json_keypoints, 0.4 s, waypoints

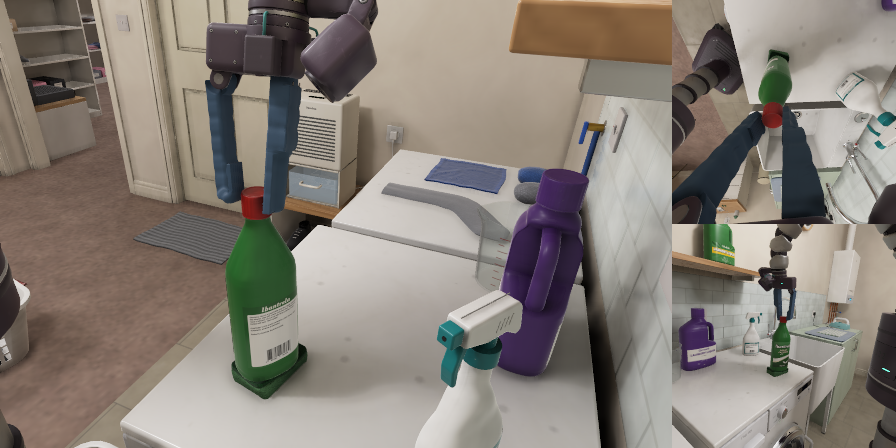R 505 -265 280, -15 -19 -97, 80 -60 0, 34. Camera 399 -722 500, 34 81 -47, 93 -37 3
{"arm": {"points": [522.9, -241.7, 396.1, 483.5, -248.8, 279.8, 526.4, -281.0, 279.7]}}

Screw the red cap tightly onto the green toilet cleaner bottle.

{"arm": {"points": [523.1, -249.3, 387.9, 493.6, -258.6, 271.5, 505.3, -274.8, 271.5]}}
